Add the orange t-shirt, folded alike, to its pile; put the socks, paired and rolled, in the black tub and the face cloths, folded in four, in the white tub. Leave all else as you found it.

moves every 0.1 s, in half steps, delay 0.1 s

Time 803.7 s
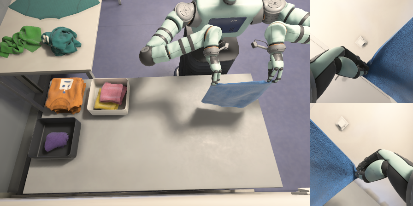C564 R562683364501588453503453412000t512537603i517547605m504547604e490679400 L624683366501588453498547588000t511464604i519462604m502453606e697662409

hold
L499496503 B498501500
B489504500
B476509500
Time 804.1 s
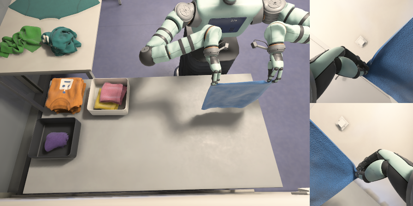C564 R562683364502588453503453412000t512537603i517547605m504547604e490679402 L624683366501588453497547588000t511464604i519462604m502453606e698662411

B464514499
B454518499
B448521499
R503496505500502500500 B446522499
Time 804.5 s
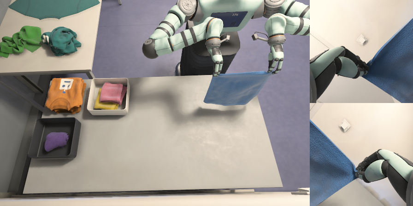C564 R568683382501588453503453412000t512537603i517547605m504547604e497678421 L630683384501588453498547588000t511464604i519462604m502453606e705661430

B449520499
B456517500
B466513500
B478508500
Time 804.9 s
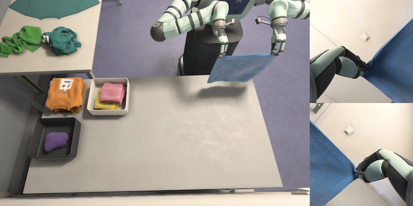C564 R576682405501588453502453412000t512537603i517547605m504547604e504679441 L638683406501588453498547588000t511464604i519462604m502453606e711662450

hold
R494502494
hold
hold
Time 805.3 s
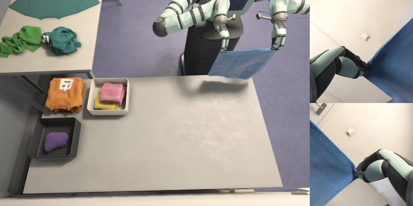C564 R577683407501588453502453412000t512537603i517547605m504547604e505679443 L639683408501588453498547588000t511464604i519462604m502453606e712663452

hold
hold
hold
hold
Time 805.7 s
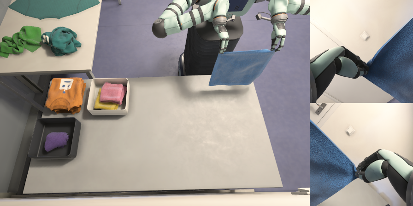C564 R577683408501588453502453412000t512537603i517547605m504547604e505678443 L639683409501588453498547588000t511464604i519462604m502453606e712662452

hold
hold
hold
hold
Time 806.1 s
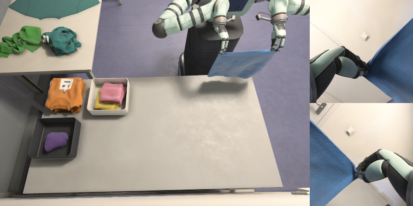C564 R577683407501588453502453412000t512537603i517547605m504547604e505678443 L639683409501588453498547588000t511464604i519462604m502453606e712662452

R500496504
hold
hold
hold
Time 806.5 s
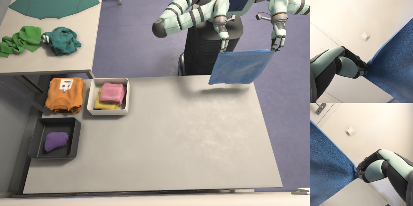C564 R577683407501588453502453412000t512537603i517547605m504547604e505678443 L639683409501588453498547588000t511464604i519462604m502453606e712662452

hold
hold
hold
hold
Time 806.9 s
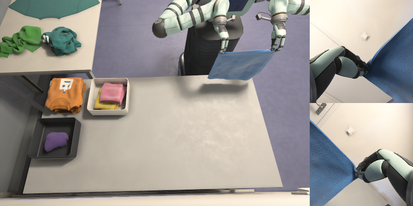C564 R577683407501588453502453412000t512537603i517547605m504547604e505678443 L639683409501588453498547588000t511464604i519462604m502453606e712662452

hold
hold
hold
hold
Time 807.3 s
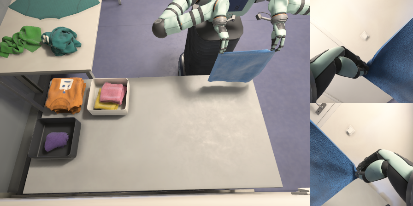C564 R577683407501588453502453412000t512537603i517547605m504547604e505678443 L639683409501588453498547588000t511464604i519462604m502453606e712662452

hold
hold
hold
hold
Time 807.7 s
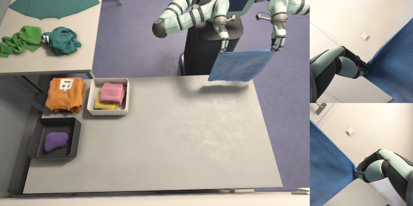C564 R577683407501588453502453412000t512537603i517547605m504547604e505678443 L639683409501588453498547588000t511464604i519462604m502453606e712662452

hold
hold
hold
hold
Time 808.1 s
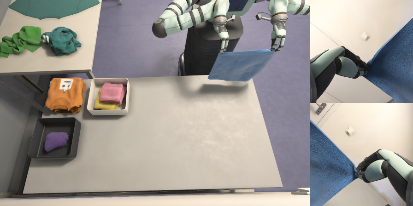C564 R577683407501588453502453412000t512537603i517547605m504547604e505678443 L639683409501588453498547588000t511464604i519462604m502453606e712662452

hold
hold
hold
hold
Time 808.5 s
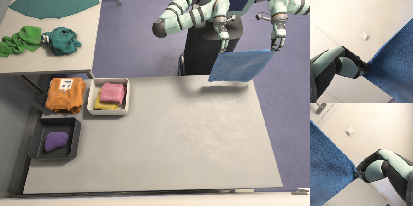C564 R577683407501588453502453412000t512537603i517547605m504547604e505678443 L639683409501588453498547588000t511464604i519462604m502453606e712662452

hold
hold
hold
hold
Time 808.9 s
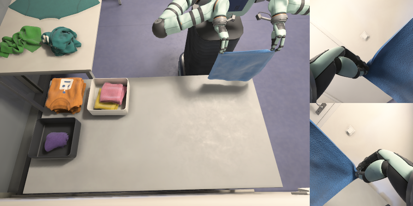C564 R577683407501588453502453412000t512537603i517547605m504547604e505678443 L639683409501588453498547588000t511464604i519462604m502453606e712662452

hold
hold
hold
hold
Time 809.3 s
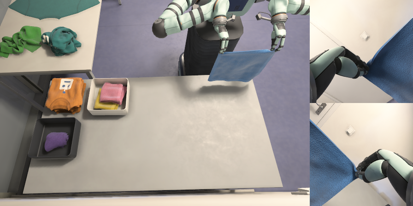C564 R577683407501588453502453412000t512537603i517547605m504547604e505678443 L639683409501588453498547588000t511464604i519462604m502453606e712662452

hold
hold
hold
hold
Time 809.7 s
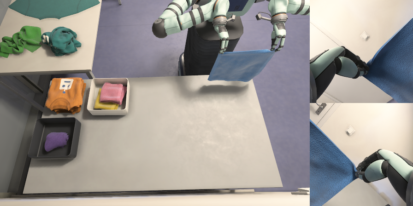C564 R577683407501588453502453412000t512537603i517547605m504547604e505678443 L639683409501588453498547588000t511464604i519462604m502453606e712662452

R499508503 L499508503
R499520503 L499520503
R501524502 L499524503
R500524500 L499524503
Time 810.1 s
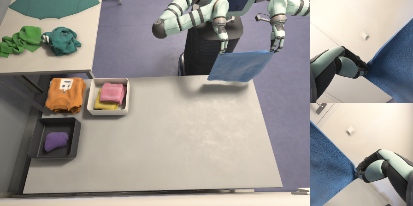C564 R577686407501588453502453412000t512537603i517547605m504547604e505682444 L638686409501588453498547588000t511464604i519462604m502453606e712665451

R500522500500498500500 L501524502
R500520500 L500522500
R499520498 L501520497
R499520494 L501520495
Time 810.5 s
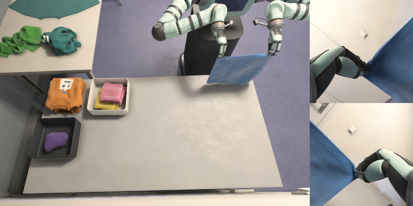C564 R577692407502588453503453412000t512537603i517547605m504547604e504687445 L638692408501588453498547588000t511464604i519462604m502453606e712668451

R501518490 L499520491
R501518486 L499518487
R500516484 L500516484
R501514486 L500514484
